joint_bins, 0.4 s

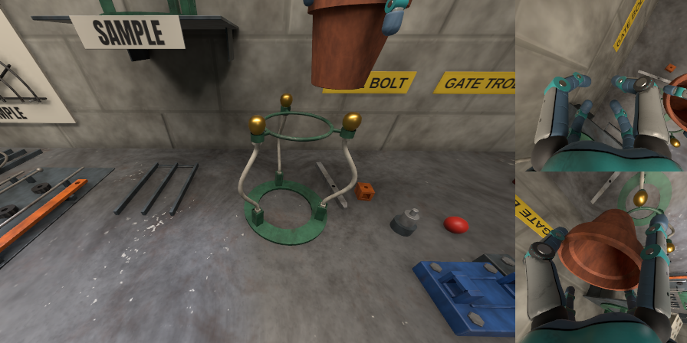R joints 91 48 -61 111 79 -92 -19, 475 -108 378, 43 7 -90, -18 98 -1, 112, tips 0 -63 123, 83 0 119, 0 62 124, -76 0 122. L joints 102 22 -58 60 -107 75 -49, 620 -36 477, 57 -31 -76, -37 -92 10, 44, tips 0 28 123, 28 0 123, 0 -29 123, -28 0 123. Torso joints 582. Base. Head 3 37. Camera 163 4 330, 80 4 -60, 5 -100 0

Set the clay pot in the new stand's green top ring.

136 100 122 130 122 122 158 197 128 128 128 128 128 128 128 128 128 128 128 128 128 127 128 127 128 128 128 88 128 128 128 128 128 128 128 128 128 128 128 128 128 128 128 128 128 128
